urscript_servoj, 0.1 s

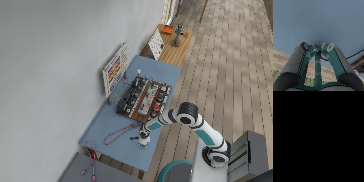R joints 1 41 112 -2 27 116, 539 -9 846, -1 -2 -100, -42 -91 2, 15, tips 0 -15 146, 14 -4 146, 11 12 147, -11 12 147, -13 -4 146. Torso joints 735. Base. Camera 417 582 2196, 22 -62 -76, -93 -38 4
servoj([0.0126, 0.7213, 1.9531, -0.0339, 0.4726, 2.0250])
rq_move(231)
set_thumb([0.000, -0.015, 0.146])
set_index([0.014, -0.004, 0.146])
set_middle([0.011, 0.012, 0.147])
set_ring([-0.011, 0.012, 0.147])
set_little([-0.013, -0.004, 0.146])
set_torso([0.735])
set_base([0.000, 0.000, 0.0000])

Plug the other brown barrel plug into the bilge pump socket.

servoj([0.0972, 0.7032, 2.0045, 0.3573, 0.4056, 1.5831])
rq_move(255)
set_thumb([0.000, -0.014, 0.146])
set_middle([0.006, 0.011, 0.146])
set_ring([-0.006, 0.010, 0.145])
set_little([-0.013, -0.005, 0.146])
set_base([0.000, 0.000, -0.0001])
